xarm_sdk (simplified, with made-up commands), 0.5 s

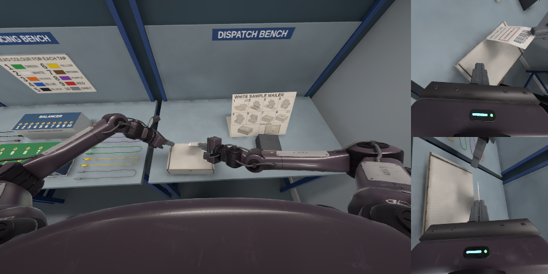R 449 11 192, 56 63 -54, 71 -2 71, 0. L 484 166 151, 11 -58 -81, -73 -60 33, 0. Base. Camera 125 -1 790, 53 -2 -85, -3 -100 0
right.set_servo_cartesian([449.1, 10.6, 191.7, 127.5, -27.2, 118.8])
right.set_gripper_position(1)
left.set_servo_cartesian([484.2, 165.8, 151.2, 157.5, -29.3, -39.3])
left.set_gripper_position(0)
base.move(0.0, 0.0, 0.0)

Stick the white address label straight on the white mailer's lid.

right.set_servo_cartesian([406.8, 26.1, 129.9, 127.5, -27.2, 118.8])
left.set_servo_cartesian([487.8, 146.0, 147.6, 150.6, -17.9, -20.8])
